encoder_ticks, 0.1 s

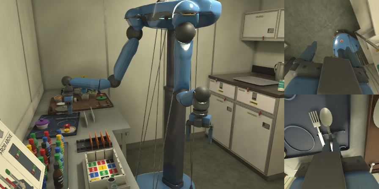R joints 29 19 80 0 -99 1, 498 -443 923, 0 0 -100, -49 -87 0, 11. L joints 55 -9 121 0 -113 -35, 246 453 960, 0 0 -100, 34 -94 0, 94. Torso joints 795. Base. Camera 1083 988 1445, -64 -72 -26, -75 67 -1
2373,2269,2961,2049,916,2061,11,2674,1951,3428,2048,764,1650,94,795,0,0,2048

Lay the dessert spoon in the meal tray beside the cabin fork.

2374,2267,2934,2049,945,2059,8,2674,1951,3428,2048,764,1650,94,795,0,0,2048
